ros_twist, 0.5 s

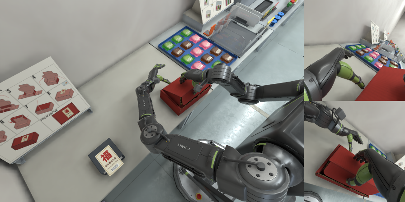R 432 2 923, 1 0 -100, 100 3 1, 73, tips 15 3 124, 21 91 126, 4 91 125, -12 91 122, -27 93 108. L 601 6 862, -17 -86 -49, -92 32 -24, 96, tips 15 12 122, 21 -104 125, 4 -106 125, -13 -107 121, -28 -104 102. Base. Camera 181 429 1597, 39 -29 -87, -60 -80 0

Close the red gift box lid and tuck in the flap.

right_twist: {linear: {x: 0.010, y: 0.000, z: -0.017}, angular: {x: -0.01, y: -0.02, z: -0.01}}
right_gripper: {position: 0.059}
right_thumb: {thumb_x: 0.000, thumb_y: 0.000, thumb_z: 0.000}
right_index: {index_x: 0.000, index_y: 0.000, index_z: 0.000}
right_middle: {middle_x: 0.000, middle_y: 0.000, middle_z: 0.000}
right_ring: {ring_x: 0.000, ring_y: 0.000, ring_z: 0.000}
right_little: {little_x: 0.000, little_y: 0.000, little_z: 0.000}
left_twist: {linear: {x: 0.000, y: 0.000, z: 0.000}, angular: {x: 0.00, y: 0.00, z: 0.00}}
left_gripper: {position: 0.096}
left_thumb: {thumb_x: 0.000, thumb_y: 0.000, thumb_z: 0.000}
left_index: {index_x: 0.000, index_y: 0.000, index_z: 0.000}
left_middle: {middle_x: 0.000, middle_y: 0.000, middle_z: 0.000}
left_ring: {ring_x: 0.000, ring_y: 0.000, ring_z: 0.000}
left_little: {little_x: 0.000, little_y: 0.000, little_z: 0.000}
cmd_vel: {linear: {x: 0.000, y: 0.000}, angular: {z: 0.000}}
